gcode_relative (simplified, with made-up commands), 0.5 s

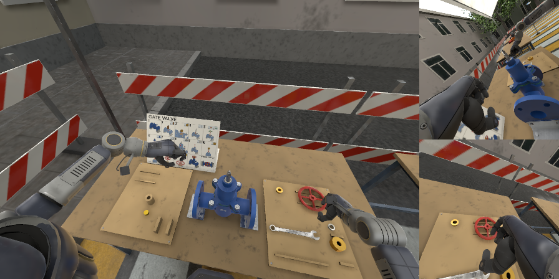R 437 -374 874, 13 24 -96, 89 -46 0, 22, tips 17 21 107, 17 73 107, 6 43 75, -10 40 67, -21 39 59. L 478 200 997, 17 -42 -89, -33 83 -45, 13, tips 18 -27 107, 17 -67 107, 6 -43 74, -10 -40 66, -22 -39 59. Base. Camera 113 13 1515, 70 12 -70, 17 -99 0

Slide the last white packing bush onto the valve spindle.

T1 G91 G1 X-0.7 Y-90.5 Z-66.1 A-1.3 B0.9 C-26.5 S21.8
T2 G91 G1 X0.0 Y0.0 Z0.0 A0.0 B0.0 C0.0 S13.4
